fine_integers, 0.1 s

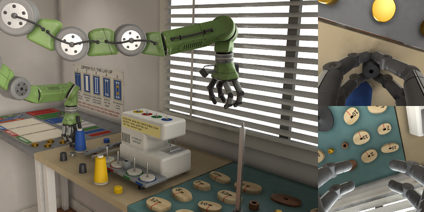R 643 -528 332, 10 0 -99, 34 94 4, 54, tips 18 -35 135, 18 35 134, -18 35 135, -18 -35 135. L 527 295 28, 0 0 -100, 97 26 0, 0, tips 19 8 145, 18 -8 145, -18 -8 145, -18 9 145. Base. Camera -379 -1277 606, 67 71 -22, 73 -69 1
64259,-52827,33195,5276,29924,297,5358,1848,-3495,13462,1842,3463,13416,-1842,3500,13458,-1842,-3468,13485,52715,29464,2821,-19151,-24892,21,0,1869,782,14503,1842,-759,14508,-1842,-806,14487,-1842,885,14515,0,0,0

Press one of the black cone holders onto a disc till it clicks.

64253,-52828,33196,5275,29922,301,5362,1848,-3501,13460,1842,3512,13489,-1842,3577,13495,-1842,-3437,13478,52675,29402,3772,-19155,-24888,18,0,1837,206,14240,1842,228,14054,-1842,262,14021,-1842,-149,14045,0,5,-1
